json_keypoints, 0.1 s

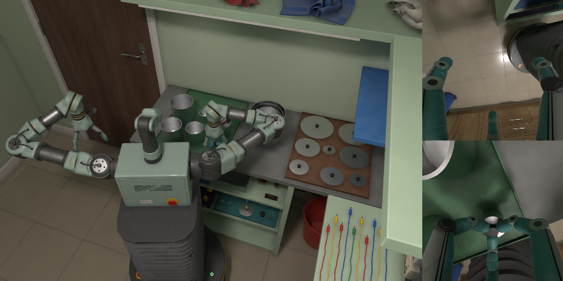R 338 -230 36, 1 0 -100, -99 -17 -1, 13, tips 0 -14 130, 13 7 130, -12 7 130. L 293 371 142, 0 0 -100, 0 -100 0, 142, tips 0 82 147, 71 -41 147, -71 -41 147. Base. Camera -839 -258 1351, 68 3 -74, 0 -100 -3
{"right": {"points": [337.2, -230.0, 155.7, 354.4, -227.0, 35.8, 321.8, -232.4, 35.6], "thumb": [0.0, -14.5, 129.7], "index": [13.3, 7.3, 129.6], "middle": [-12.2, 6.7, 129.7]}, "left": {"points": [293.1, 371.2, 262.0, 293.2, 289.9, 142.2, 292.8, 452.0, 141.9], "thumb": [0.0, 82.0, 146.6], "index": [71.1, -41.0, 146.5], "middle": [-71.1, -41.0, 146.5]}, "base": [0.0, 0.0, 0.000]}

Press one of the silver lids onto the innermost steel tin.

{"right": {"points": [337.8, -230.2, 153.8, 347.8, -228.2, 33.9, 328.1, -231.5, 33.8], "thumb": [0.0, -13.0, 129.7], "index": [10.8, 5.8, 129.1], "middle": [-9.7, 4.7, 128.7]}, "left": {"points": [293.9, 370.7, 262.1, 293.9, 289.5, 142.2, 293.5, 451.6, 142.0]}}
